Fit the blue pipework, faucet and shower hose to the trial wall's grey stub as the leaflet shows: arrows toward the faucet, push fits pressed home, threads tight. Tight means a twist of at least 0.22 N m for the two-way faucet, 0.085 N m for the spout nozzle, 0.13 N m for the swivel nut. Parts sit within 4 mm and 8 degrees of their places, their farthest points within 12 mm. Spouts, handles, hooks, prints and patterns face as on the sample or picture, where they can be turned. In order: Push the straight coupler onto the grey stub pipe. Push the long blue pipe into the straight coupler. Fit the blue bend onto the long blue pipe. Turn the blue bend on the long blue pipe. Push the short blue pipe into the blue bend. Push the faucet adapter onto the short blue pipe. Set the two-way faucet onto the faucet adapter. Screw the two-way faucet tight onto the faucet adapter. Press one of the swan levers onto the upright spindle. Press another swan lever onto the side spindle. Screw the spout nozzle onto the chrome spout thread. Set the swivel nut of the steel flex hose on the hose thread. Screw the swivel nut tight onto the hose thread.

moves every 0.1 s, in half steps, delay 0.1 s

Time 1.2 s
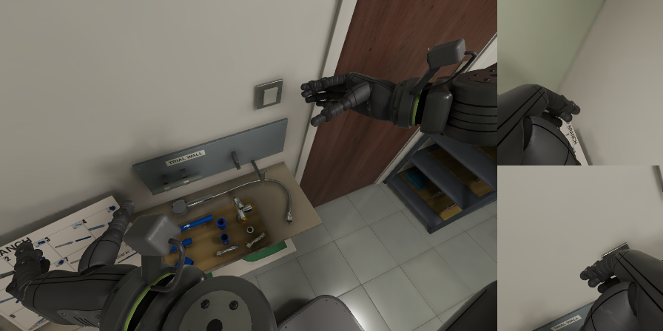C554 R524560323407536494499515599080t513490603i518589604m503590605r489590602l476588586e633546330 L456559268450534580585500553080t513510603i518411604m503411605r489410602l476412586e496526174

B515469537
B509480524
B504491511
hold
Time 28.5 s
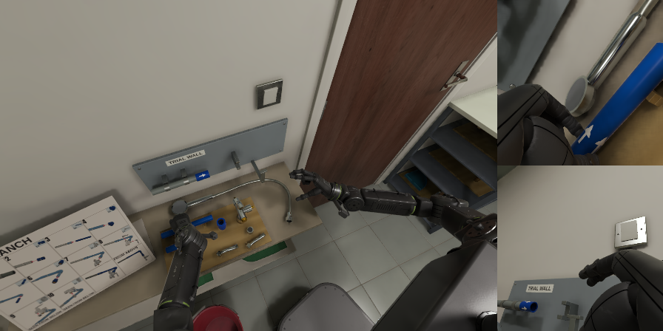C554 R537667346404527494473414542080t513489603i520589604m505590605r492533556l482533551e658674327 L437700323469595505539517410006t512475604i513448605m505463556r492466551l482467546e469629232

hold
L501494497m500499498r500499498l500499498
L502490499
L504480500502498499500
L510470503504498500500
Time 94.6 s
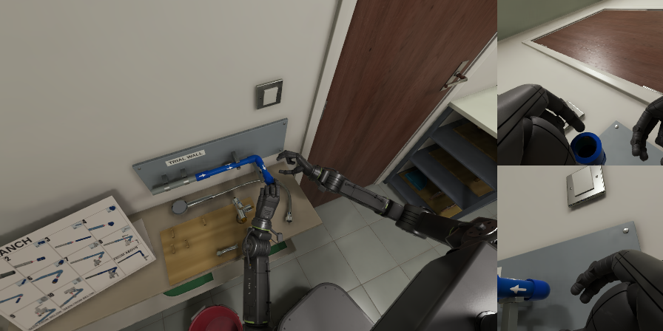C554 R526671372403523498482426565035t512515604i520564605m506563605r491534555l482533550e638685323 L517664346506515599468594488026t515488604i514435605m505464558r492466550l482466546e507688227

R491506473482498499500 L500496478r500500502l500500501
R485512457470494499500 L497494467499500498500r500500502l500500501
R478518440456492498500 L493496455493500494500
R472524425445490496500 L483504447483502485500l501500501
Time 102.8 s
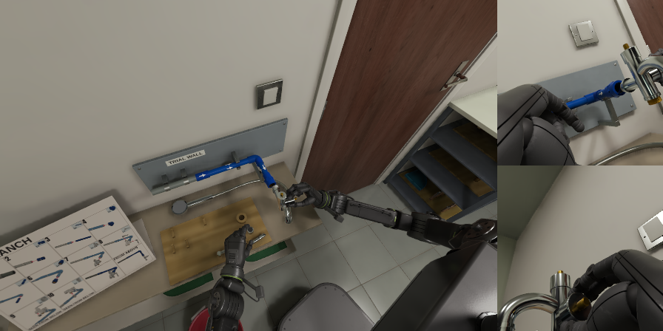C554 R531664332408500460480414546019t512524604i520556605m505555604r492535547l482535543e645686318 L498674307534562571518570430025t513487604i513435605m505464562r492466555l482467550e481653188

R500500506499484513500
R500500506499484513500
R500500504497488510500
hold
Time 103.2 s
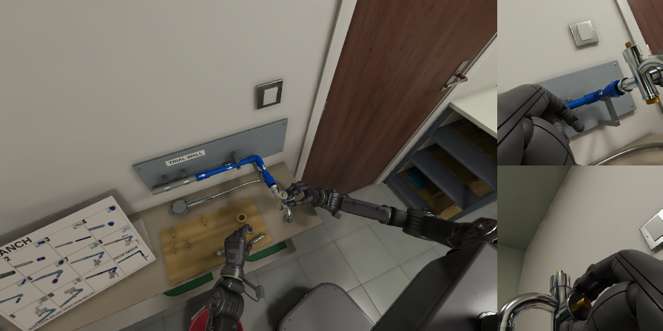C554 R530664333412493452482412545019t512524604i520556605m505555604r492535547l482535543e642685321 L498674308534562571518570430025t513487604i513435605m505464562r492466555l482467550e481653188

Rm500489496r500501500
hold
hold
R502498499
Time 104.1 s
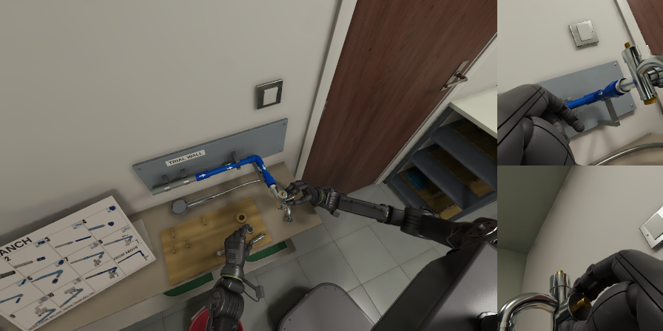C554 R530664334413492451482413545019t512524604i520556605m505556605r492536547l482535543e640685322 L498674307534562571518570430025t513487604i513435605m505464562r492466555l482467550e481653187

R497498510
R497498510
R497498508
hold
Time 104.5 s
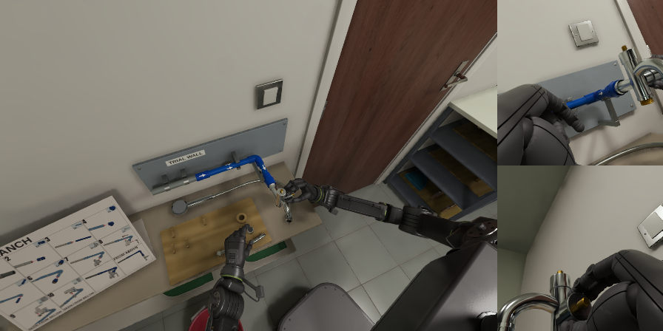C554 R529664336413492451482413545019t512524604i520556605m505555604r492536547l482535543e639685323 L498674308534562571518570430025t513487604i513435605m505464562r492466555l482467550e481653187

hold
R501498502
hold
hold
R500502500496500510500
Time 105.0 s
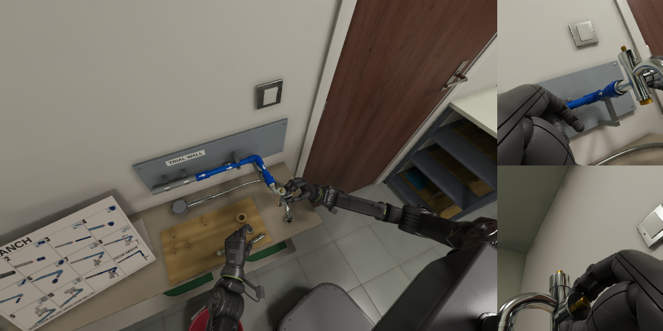C554 R529664336413492451482413545019t513523604i520556605m505555604r492536547l482535543e638684323 L498674307534562571518570430025t513487604i513435605m505464562r492466555l482467550e481653188

R500506500491500521500
R499510498488500529500
R499510498488500529500t502521492i498488496m500493497
R499510498489500526500t501507498i499496499m500497499
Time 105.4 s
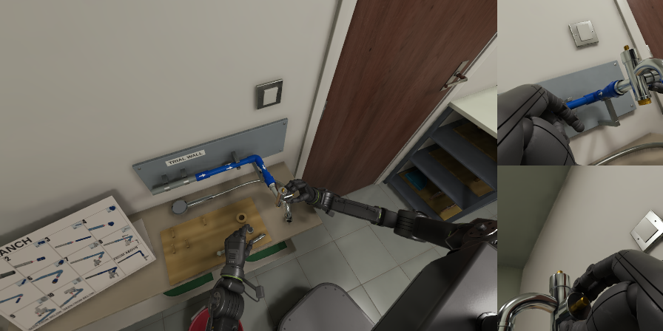C554 R529665336415479451492413550019t513523604i520556605m505555604r492536547l482535543e635687320 L498674307534562571518570430025t513487604i513435605m505464562r492466555l482467550e481653188

R499508498491502521500t500499500i500501500m500501500
R499504498493502514500t500499500i500502500m500501500
R501500502500500500500t500499500i500503500m500502500
Ri500503500m500503500
Rt501495500i500505500m500506500r500499501l500500501
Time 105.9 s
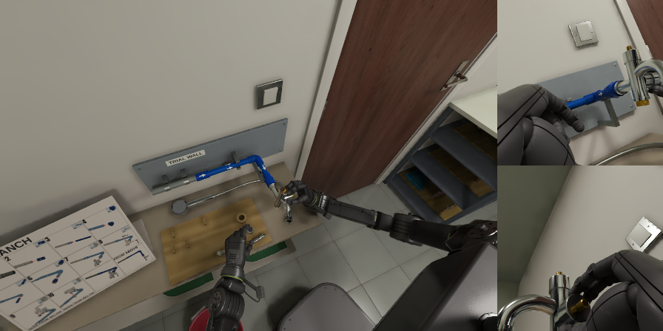C554 R529665336417473452498414552025t512519605i520558605m505557604r492536547l482535543e631688318 L498674307534562571518570430025t513487604i513435605m505464562r492466555l482467550e481653188

Rt501491499i500507500m500508500r500500503l501498502
Rt500492500m500506501r500498505l500498504
Rt500497500r500499503l500499503
R502498499500500496500t500499500i500502500m500503500r500498503
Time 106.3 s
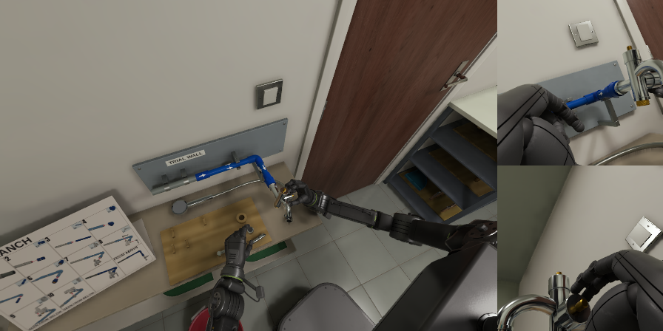C554 R529665336417473452498414551040t513512604i520565605m505565605r492535551l482533546e631688318 L498674307534562571518570430025t513487604i513435605m505464562r492466555l482467550e481653188

R504498499501500482500m500502500r500499503l500500501
R506494500501500471500l500500501
R508494499501500465500l500500501
R506494500501500470500r500500502l501500503
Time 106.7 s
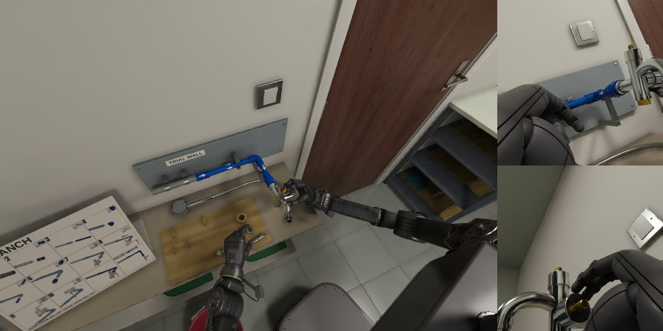C554 R529665336414483452488415551042t513512604i520566605m505567605r492534554l482533547e635687320 L497674308534562571518570430025t513487604i513435605m505464562r492466555l482467550e481653188

hold
R502498499501500493500
hold
hold
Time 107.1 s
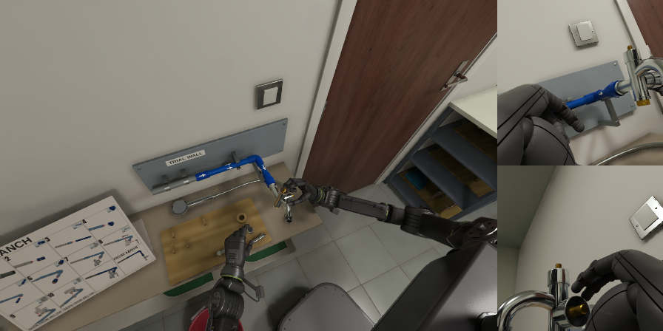C554 R529665336413493452479416551042t513512604i520566605m505567605r492533556l482533550e640684323 L498674307534562571518570430025t513487604i513435605m505464562r492466555l482467550e481653188

hold
R507500501499502498500 L506496500500496504500t500505500i500495500
R513500506498502494500 L511496500502494510500t500511500i500489500
R523502510496502491500 L518492501503486518500t500515500i500484500
R532504515495502487500 L525490503502480527500t500517499i500483499
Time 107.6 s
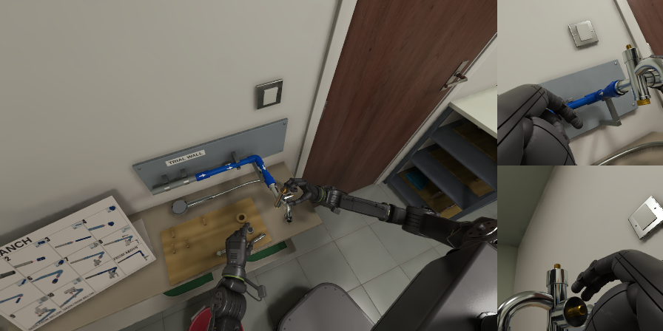C554 R530665337412494452477417551042t513512604i520566605m505567605r492534556l482533550e642684323 L498674308530563572517570431036t513494605i513427605m505464562r492466555l482467550e482654187

R538504519493504483500 L531486503503472535500t500514499i500487499
R543508521494504481500 L536484503504466542500
R549522519494506474500 L536484505505464545500
R554536517493508466500 L539482506503462546500
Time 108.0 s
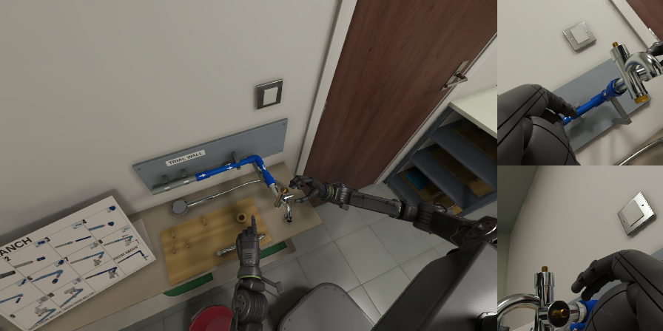C554 R537667340411502454470422555042t513512604i520566605m505567605r492534556l482533550e650681324 L503672309503565576512575435059t513510603i513412604m505464562r492466555l482467550e491667187

R557554514494510457500 L542478509501462545500
R560566510494510453500 L549474510496462543500
R561570508495510450500 L557472514493462542500
R559568507496510452500 L562470514490460539500
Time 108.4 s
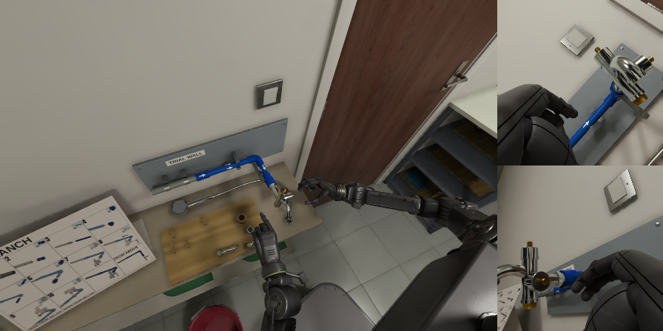C554 R547678343412523459455434560042t513512604i520566605m505567605r492534556l482533550e663673325 L509668310468562572506577437060t513511603i513413605m505464562r492466555l482467550e506683193

R545554506497508460500 L560468515489462537500
R532538504498506473500 L555470513489466530500e581542588
R518520501498504486500 L540478510492476523500
L526484505495484515500
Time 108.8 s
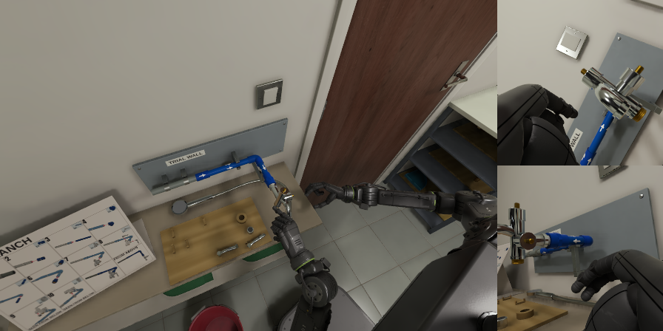C554 R555688345417541463445447564042t513512604i520566605m505567605r492534556l482533550e672665326 L519663313441556558505574433060t513511603i513413605m505464562r492466555l482467550e522694209

L513492501497492508500
hold
hold
hold
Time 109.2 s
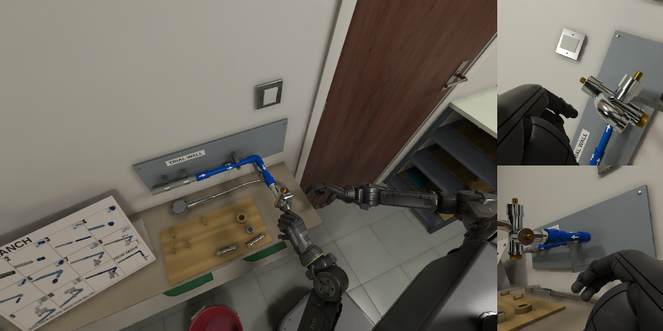C554 R555688345417543463444448565042t513512604i520566605m505567605r492534556l482533550e673664326 L521661313435554554504573432060t513511603i513413605m505464562r492466555l482467550e527696215

hold
hold
R499498496 L499500496
L496500495
hold
R499498496
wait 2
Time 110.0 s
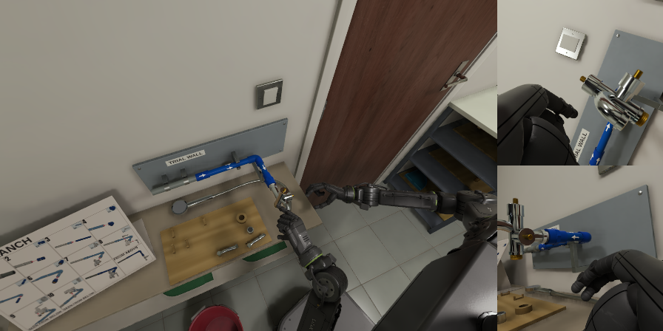C554 R555688344417543463444448565042t513512604i520566605m505567605r492534556l482533550e673664326 L521661313435554554504573432060t513511603i513413605m505464562r492466555l482467550e527696214

hold
L491500514
L485500532
L480500542
R499500498 L488500539
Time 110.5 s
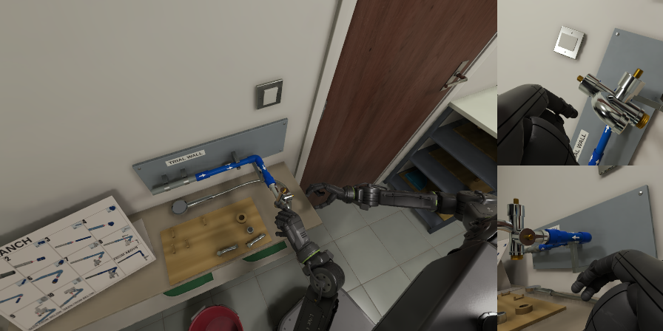C554 R555688344417543463444448565042t513512604i520566605m505567605r492534556l482533550e673664326 L519662317435554554504573432060t513511603i513413605m505464562r492466555l482467550e526696217

L516490535500496500500
L547486531500492500500
L568492531500490500500e562504557
L574510529501490502500
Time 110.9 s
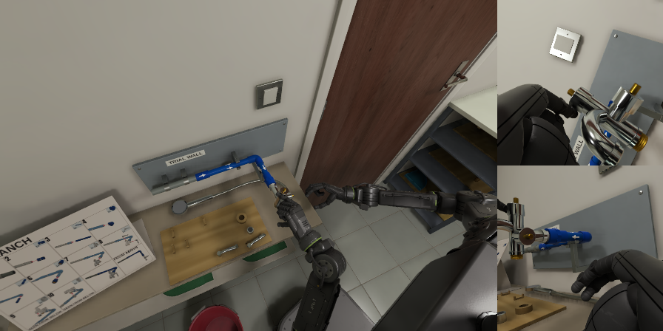C554 R555688344417543463444448565042t513512604i520566605m505567605r492534556l482533550e673665326 L522660323434554551507573432059t513511603i513413605m505464562r492466555l482467550e530696225

L567534527503492503500
L556552523508494503500
L536568516508496503500
L518576508510498504500
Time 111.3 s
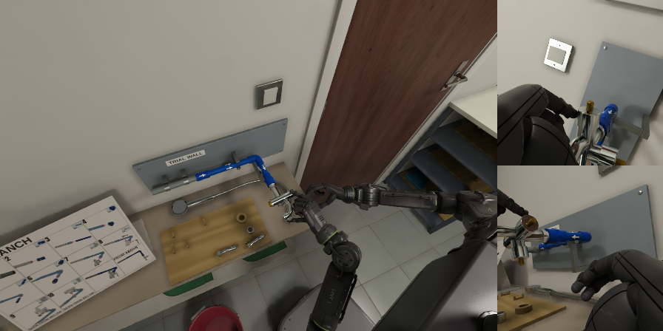C554 R555688344417543463444448565042t513512604i520566605m505567605r492534556l482533550e672664326 L534667328430552549509575434060t513511603i513413605m505464562r492466555l482467550e540696230

L496580500510500504500
L477578490510504503500i500498499e458502461
L456566481508506503500i500498499
L440552474505508502500i500497499
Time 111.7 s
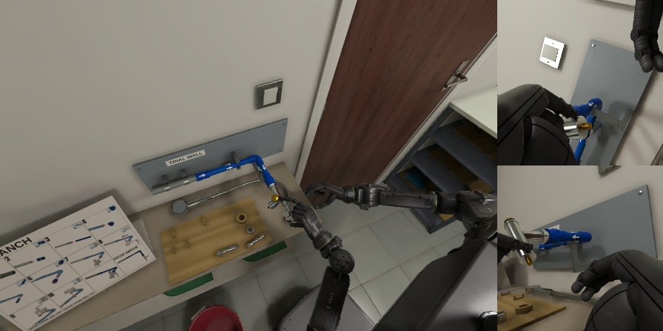C554 R555688344417543463444448565042t513512604i520566605m505567605r492534556l482533550e672665326 L533680328429547553507579439060t513511603i513413604m505464562r492466555l482467550e538697224

L430530470503510501500
L424508466500510500500
L426482465497510499500
L432462469495510498500
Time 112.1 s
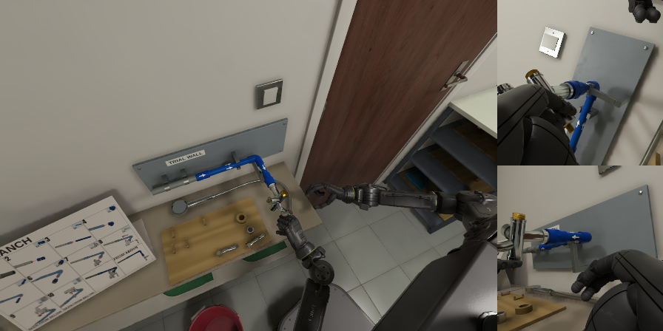C554 R555688344417543463444448565042t513512604i520566605m505567605r492534556l482533550e672665326 L521685324432546557502580440061t513511603i513409603m505464562r492466555l482467550e526695215

L446442474495508498500e439476481
L462428481492504497500i499501500e446480500
L485418489492502497500i498500500e465486525
L506418498490498496500e484496547
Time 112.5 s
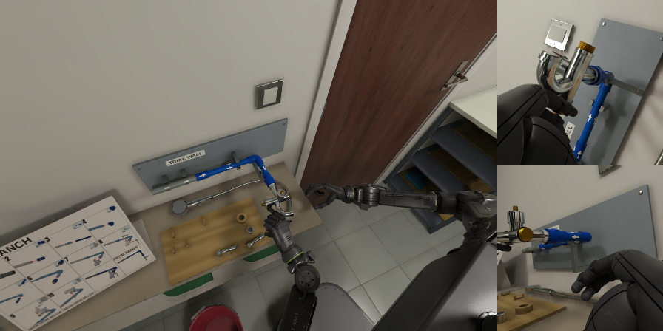C554 R555688344417543463444448565042t513512604i520566605m505567605r492534556l482533550e673665326 L512675320435549558501577436060t513511603i513412604m505464562r492466555l482467550e515692210

L529422508492496497500
L547432516492494497500
L563450522495492498500e576522582
L571470527496490500500e596524573
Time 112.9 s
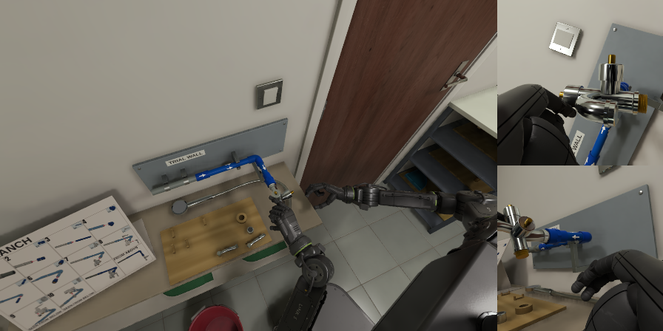C554 R555688344417543463444448565042t513512604i520566605m505567605r492534556l482533550e672665326 L517662321435554554504573432060t513511603i512411604m505464562r492466555l482467550e515692220

L574494529500488500500i501499500
L574514529503490501500
L564538526505492502500i501500500
L551558520508494503500
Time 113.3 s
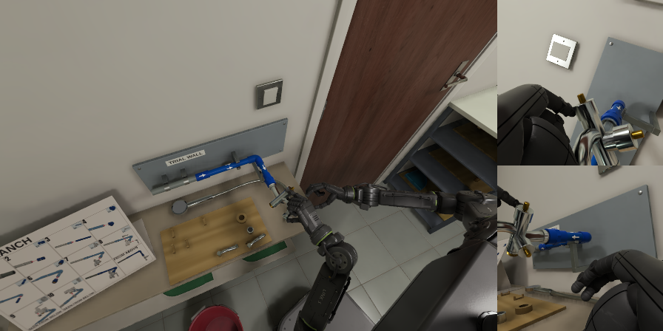C554 R555688344417542463444448565042t513512604i520566605m505567605r492534556l482533550e673665326 L530662327432554549509573432061t513511603i512410604m505464562r492466555l482467550e532695231

L531572513509496505500
L513580506510498504500e493504473
L490580497510502504500
L470574489510504503500
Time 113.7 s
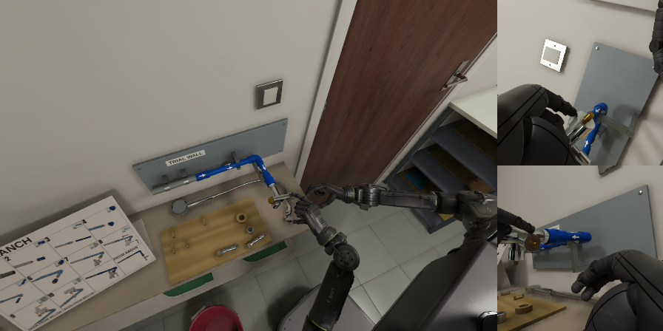C554 R555688344417543463444448565042t513512604i520566605m505567605r492534556l482533550e672665326 L535675329429549550508577437061t513511603i513410603m505464562r492466555l482467550e536696229

L451562479508508503500i500501501
L438546473505510502500
L427524469503510501500i500503501
L424502466500510500500
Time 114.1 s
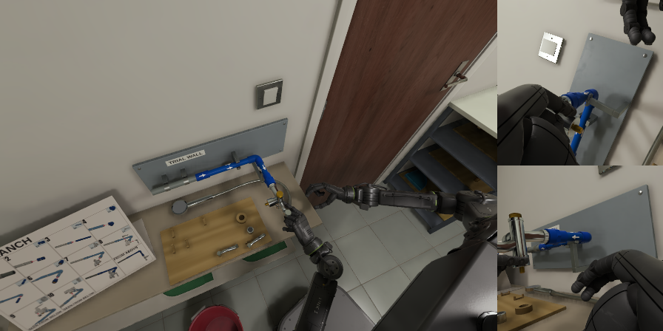C554 R555688344417543463444448565042t513512604i520566605m505567605r492534556l482533550e672665326 L526685326430545556504580440060t513511603i513411604m505464562r492466555l482467550e528696221

L426478467497510499500e428474456
L436456470495508498500e431472467
L449438475492506497500i499497499
L469424482490504497500i499496498
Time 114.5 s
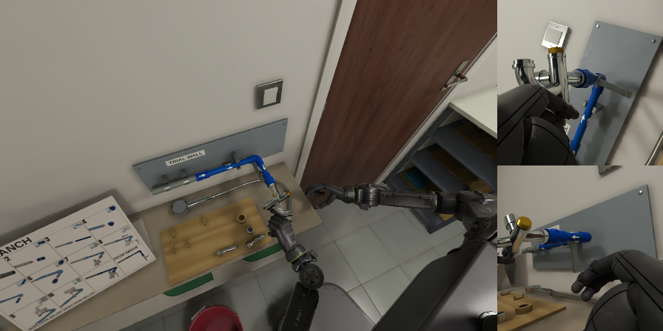C554 R555688344417543463444448565042t513512604i520566605m505567605r492534556l482533550e673664326 L514681321434547559501579438058t513511603i514415605m505464562r492466555l482467550e515692212

L490418491490502497500i499495498
L511418500492498497500i499495498
L534426510492494497500i499494498
L552436518492492497500i499494498e562524581
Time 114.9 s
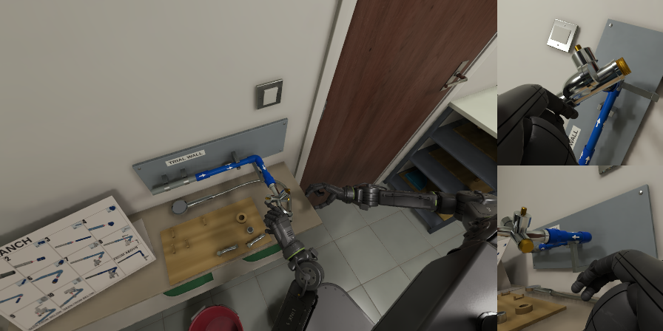C554 R555688344417543463444448565042t513512604i520566605m505567605r492534556l482533550e672665326 L513667320436552556502575434059t513511603i513413605m505464562r492466555l482467550e510689215

L565454523495492498500i500495498e604534577
L573474527497490499500e617530565
L574500529501490502500
L572522529503490503500i501500500
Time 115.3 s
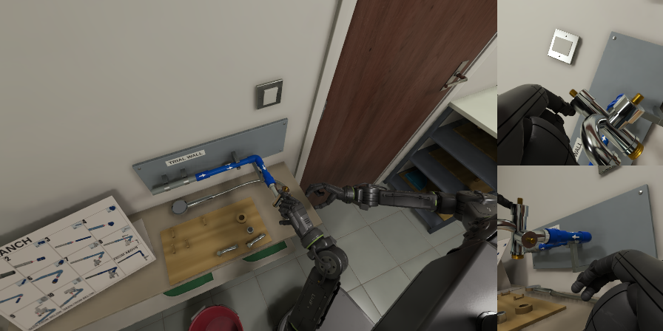C554 R555688344417543463444448565042t513512604i520566605m505567605r492534556l482533550e673665326 L524660325433555551507572431062t513511603i512409603m505464562r492466555l482467550e524694228

L560546526508492503500i501502501
L547562520508494503500
L526574511510496503500
L508580503510500503500e491504471
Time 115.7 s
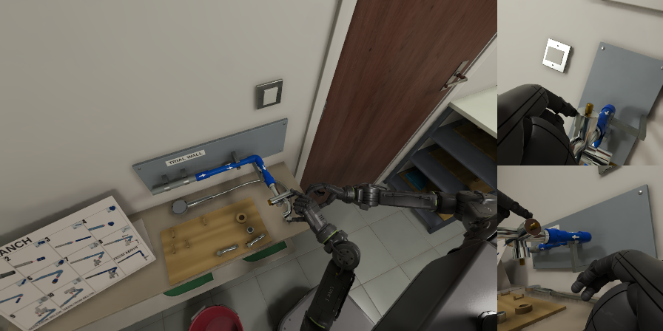C554 R555688344417543463444448565042t513512604i520566605m505567605r492534556l482533550e672665326 L534668329430551549509575435061t513511603i513411604m505464562r492466555l482467550e536696231

L484580493510502504500e467502461
L464572486509506505500
L446558479506508504500i500501500
L435540472504510500500
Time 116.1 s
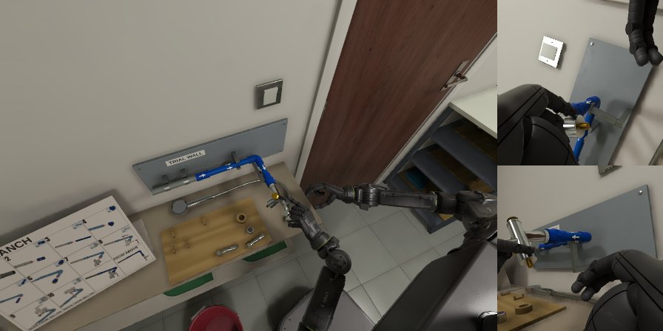C554 R555688344417543463444448565042t513512604i520566605m505567605r492534556l482533550e672665326 L531682329429546553506579439061t513511603i513410603m505464562r492466555l482467550e532696225

L426518467502510499500
L424496466499510498500
L429472468497510499500i499502501
L439452471495508498500e434472470
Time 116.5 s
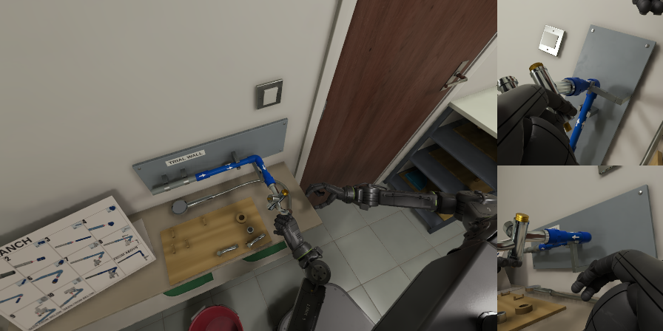C554 R555688344417543463444448565042t513512604i520566605m505567605r492534556l482533550e673665326 L519685324433546558502579439061t513511603i514411603m505464562r492466555l482467550e521694216

L456434477492506497500e442474491
L472422483490502497500e456480509
L495416493490500497500e477490535
L516418502492498497500i499498499e496498555
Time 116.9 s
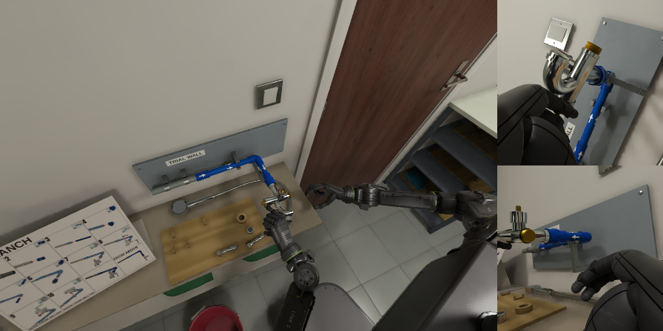C554 R555688344417543463444448565042t513512604i520566605m505567605r492534556l482533550e673665326 L511674320436550558501576435059t513511603i513413605m505464562r492466555l482467550e510689212

L531432507492496497500e515506563
L535450512495496498500i499497499e537514560
L535466512497496499500i500496498e558522548
L530476511497496499500i500494498e566524536
